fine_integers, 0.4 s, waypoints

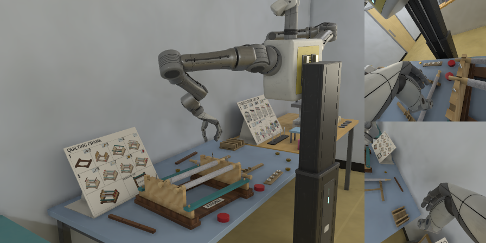R 533 -427 533, -1 0 -100, 77 64 -1, 31, tips 15 27 134, 25 74 136, 6 74 136, -11 74 131. L 362 231 232, -1 1 -100, 61 79 0, 36, tips 14 -24 134, 25 -77 136, 6 -77 135, -12 -77 131. Base. Camera -819 1605 739, 69 -68 -22, -71 -71 -3
53304,-42664,53329,-13250,-28433,62,3052,1472,2737,13437,2538,7399,13564,597,7418,13589,-1149,7430,13139,36187,23142,23233,-10116,-29617,-117,3646,1422,-2425,13439,2521,-7702,13565,648,-7680,13526,-1172,-7695,13137,0,0,0

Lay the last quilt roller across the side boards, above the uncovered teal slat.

53376,-42692,53288,-13248,-28433,66,3060,1479,2676,13436,2532,7434,13577,595,7365,13589,-1146,7432,13136,38709,15196,19307,-5564,-30887,14,3652,1391,-2439,13436,2521,-7737,13566,646,-7712,13526,-1171,-7698,13133,17,5,-1
